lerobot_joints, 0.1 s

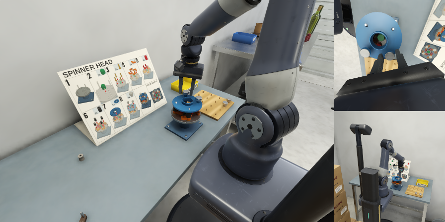R joints 19 17 109 0 54 -134, 375 -108 960, 1 0 -100, 91 42 1, 35. Torso joints 492. Base. Camera 43 424 1314, 51 -62 -60, -76 -65 3
{"j1.pos": 19.3, "j2.pos": 16.9, "j3.pos": 109.0, "j4.pos": 0.5, "j5.pos": 53.9, "j6.pos": -134.4, "grip.pos": 32, "t1.pos": 492.1, "forward.pos": 0.0, "left.pos": 0.0, "turn_left.pos": 0.0}

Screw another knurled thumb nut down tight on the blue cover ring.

{"j1.pos": 19.1, "j2.pos": 17.1, "j3.pos": 108.6, "j4.pos": 0.2, "j5.pos": 54.5, "j6.pos": -119.1, "grip.pos": 0, "t1.pos": 492.1, "forward.pos": -0.1, "left.pos": -0.1, "turn_left.pos": 0.0}
